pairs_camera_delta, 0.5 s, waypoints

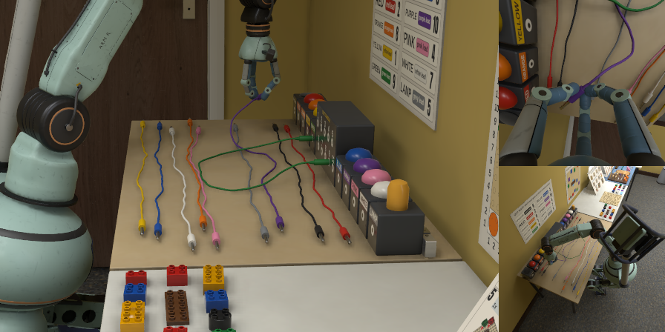R 23 -178 2080, 1 96 29, -98 -5 19, 7, tips 0 -13 145, 8 8 144, -4 8 142. Base. Camera 1292, 1 -96 -29

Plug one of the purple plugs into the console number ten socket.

position x=+17 y=+43 z=-118 rotation rx=-0.4 ry=+18.0 rz=+6.5 grip=+16 thumb thumb_x=+0 thumb_y=+29 thumb_z=-19 index index_x=-28 index_y=-20 index_z=-26 middle middle_x=+22 middle_y=-19 middle_z=-23 | base forward=+0 left=+0 turn_left=+0.0
